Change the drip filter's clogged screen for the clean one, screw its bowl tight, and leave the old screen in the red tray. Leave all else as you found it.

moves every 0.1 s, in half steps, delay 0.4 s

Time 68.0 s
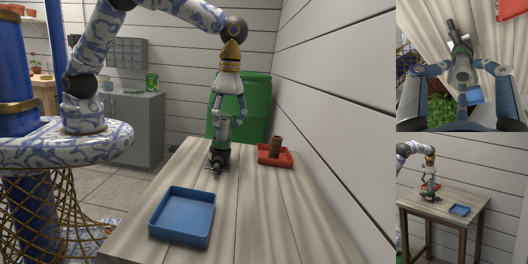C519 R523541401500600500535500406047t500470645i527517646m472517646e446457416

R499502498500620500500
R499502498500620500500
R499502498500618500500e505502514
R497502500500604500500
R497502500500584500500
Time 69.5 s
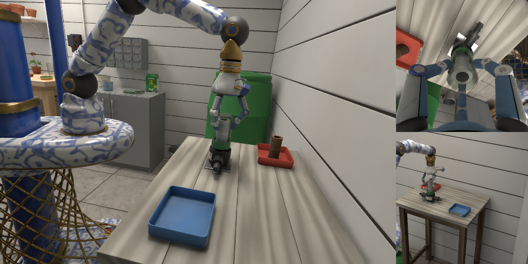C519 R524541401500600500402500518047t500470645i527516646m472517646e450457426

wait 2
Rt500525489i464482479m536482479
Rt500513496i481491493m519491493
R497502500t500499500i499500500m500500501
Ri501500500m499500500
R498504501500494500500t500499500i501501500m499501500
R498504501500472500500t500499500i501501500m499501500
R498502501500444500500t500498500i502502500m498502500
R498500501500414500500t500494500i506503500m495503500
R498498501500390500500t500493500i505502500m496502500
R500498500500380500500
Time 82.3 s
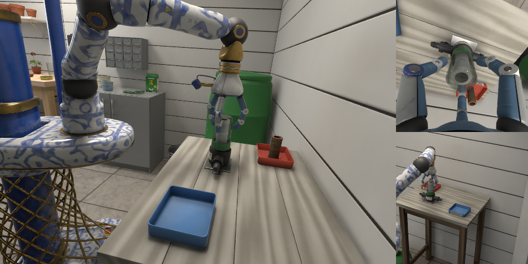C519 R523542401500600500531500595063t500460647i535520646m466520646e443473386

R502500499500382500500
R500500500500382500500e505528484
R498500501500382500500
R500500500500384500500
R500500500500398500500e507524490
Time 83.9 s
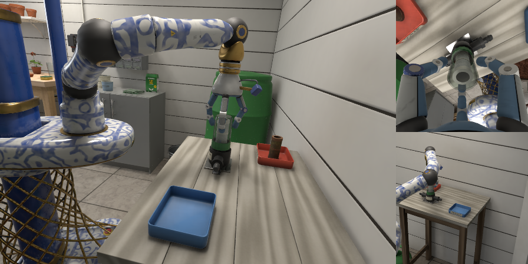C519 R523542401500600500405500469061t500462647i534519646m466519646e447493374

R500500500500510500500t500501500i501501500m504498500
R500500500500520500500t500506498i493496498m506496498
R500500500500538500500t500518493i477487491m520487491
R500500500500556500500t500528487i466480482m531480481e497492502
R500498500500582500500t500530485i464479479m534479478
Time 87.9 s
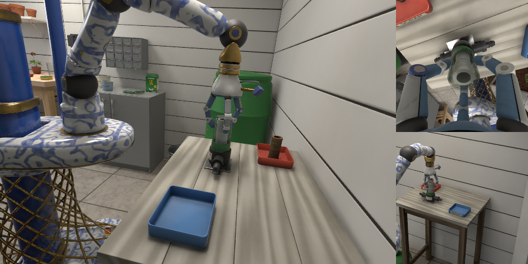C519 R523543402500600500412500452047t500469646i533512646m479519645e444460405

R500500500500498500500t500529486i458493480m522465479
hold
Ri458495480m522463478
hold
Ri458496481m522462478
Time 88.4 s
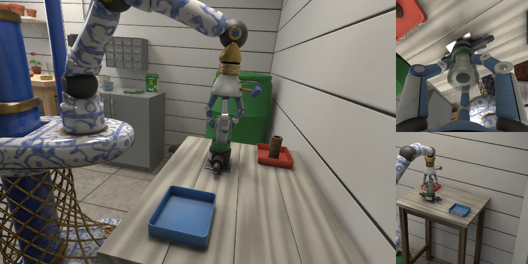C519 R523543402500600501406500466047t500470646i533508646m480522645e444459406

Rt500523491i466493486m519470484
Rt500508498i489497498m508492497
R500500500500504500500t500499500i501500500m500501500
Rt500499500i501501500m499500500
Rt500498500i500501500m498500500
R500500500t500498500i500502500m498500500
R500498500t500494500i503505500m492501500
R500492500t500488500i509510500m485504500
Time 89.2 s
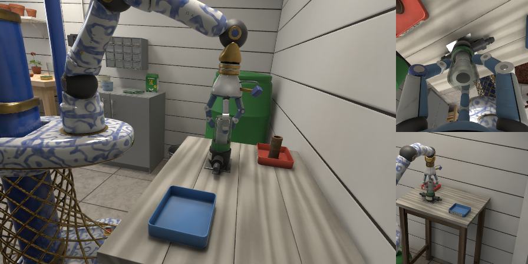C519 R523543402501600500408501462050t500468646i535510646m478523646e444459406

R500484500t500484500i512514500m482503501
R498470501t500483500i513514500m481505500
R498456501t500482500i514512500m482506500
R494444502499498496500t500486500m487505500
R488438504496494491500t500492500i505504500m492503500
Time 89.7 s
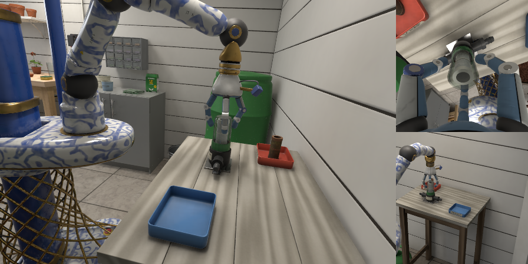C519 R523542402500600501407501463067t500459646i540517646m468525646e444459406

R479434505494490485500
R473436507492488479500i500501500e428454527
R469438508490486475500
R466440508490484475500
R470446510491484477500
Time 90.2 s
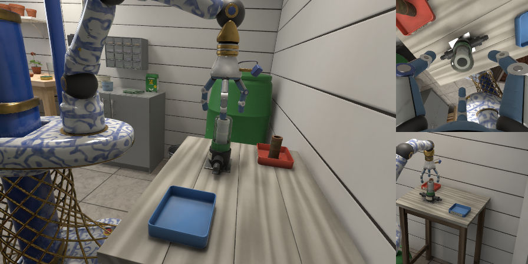C519 R522529402505600499408504460108t500437647i554531646m447531647e440455409

R475456506491488481500
R484468505493492488500
R490480503494494492500
R496490501
R497496500
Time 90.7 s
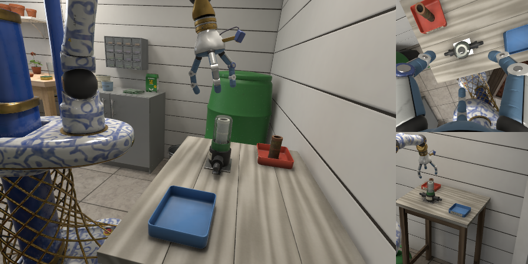C519 R515513404527596492417519447109t500437647i554531646m446531646e420443421

hold
hold
hold
hold
hold
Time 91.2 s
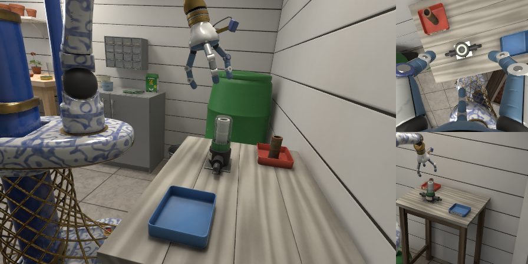C519 R513509404532594490420521444109t500437647i554531646m446531646e413441427

hold
hold
hold
hold
hold
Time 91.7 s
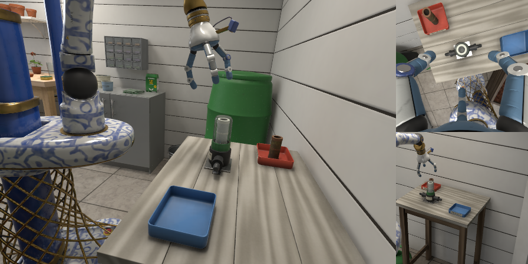C519 R513509404532594490420521444109t500437647i554531646m446531646e413441427

hold
hold
hold
hold
hold
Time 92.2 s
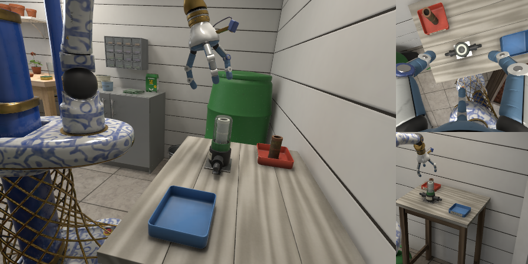C519 R513509404532594490420521444109t500437647i554531646m446531646e413441427

done
